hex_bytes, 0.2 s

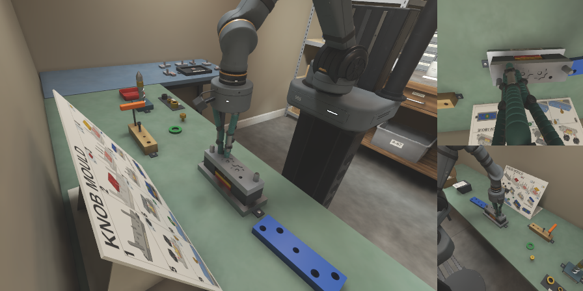R 46 360 522, 1 100 0, 97 -1 -22, 11. Base. Camera 1266, 4 55 83, 100 -7 0

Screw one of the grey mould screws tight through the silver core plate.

8008008008027F8BA4D4D800800800
